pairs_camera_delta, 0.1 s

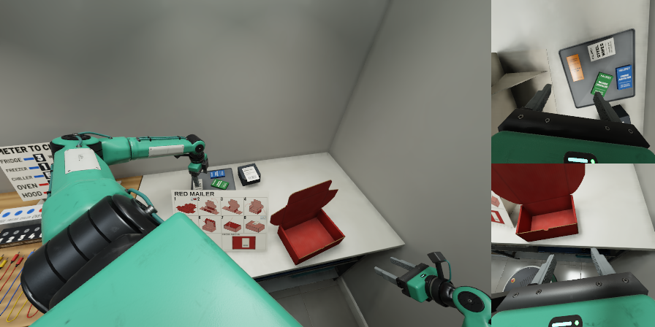R 491 357 612, -28 8 96, 92 -27 29, 70. L -227 72 904, -2 74 67, 25 -64 72, 85. Base. Head 40 42. Camera 861, 0 -74 -68

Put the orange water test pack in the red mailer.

R: position x=+0 y=+0 z=+0 | L: position x=-2 y=+23 z=+26 rotation rx=+0.4 ry=-8.7 rz=-2.8 grip=-4 | base forward=+0 left=+0 turn_left=+0.0
